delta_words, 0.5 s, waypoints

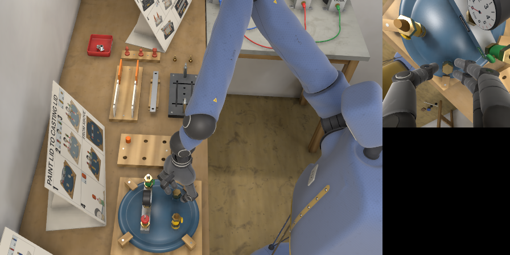R 48 1308 798, -1 100 -1, -74 0 67, 34, tips 0 -29 177, 15 28 178, -15 27 178. Base. Camera 1389, 5 77 64, 100 -7 0

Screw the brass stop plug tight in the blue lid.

R left 1 near 1 tipaway 0 close 19t500510500i500490500m500491500 B500500500
